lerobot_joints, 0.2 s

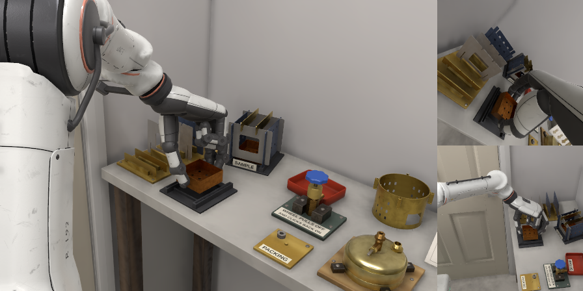R joints -43 16 98 -64 65 42, 581 301 45, 1 -31 -95, 100 1 1, 63, tips 22 23 177, 33 107 178, 9 107 178, -14 61 79, -31 59 72. Torso joints 270. Base. Camera -27 -287 523, 67 59 -45, 68 -73 5
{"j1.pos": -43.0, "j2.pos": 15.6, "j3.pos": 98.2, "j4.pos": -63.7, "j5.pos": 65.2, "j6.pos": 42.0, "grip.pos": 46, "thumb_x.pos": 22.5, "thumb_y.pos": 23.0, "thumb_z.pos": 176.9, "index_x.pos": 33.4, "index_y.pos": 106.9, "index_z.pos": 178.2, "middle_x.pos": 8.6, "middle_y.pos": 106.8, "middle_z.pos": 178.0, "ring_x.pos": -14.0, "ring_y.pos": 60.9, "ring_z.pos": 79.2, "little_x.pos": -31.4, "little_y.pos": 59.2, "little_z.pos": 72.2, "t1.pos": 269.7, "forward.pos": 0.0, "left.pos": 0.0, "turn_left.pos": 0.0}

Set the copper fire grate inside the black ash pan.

{"j1.pos": -42.6, "j2.pos": 15.4, "j3.pos": 99.0, "j4.pos": -62.6, "j5.pos": 63.4, "j6.pos": 41.9, "grip.pos": 35, "thumb_x.pos": 23.6, "thumb_y.pos": 40.9, "thumb_z.pos": 174.7, "index_x.pos": 32.6, "index_y.pos": 98.6, "index_z.pos": 177.0, "middle_x.pos": 8.2, "middle_y.pos": 98.0, "middle_z.pos": 176.0, "ring_x.pos": -14.2, "ring_y.pos": 61.2, "ring_z.pos": 78.8, "little_x.pos": -30.3, "little_y.pos": 59.2, "little_z.pos": 72.8, "t1.pos": 269.7, "forward.pos": 0.0, "left.pos": 0.0, "turn_left.pos": 0.0}
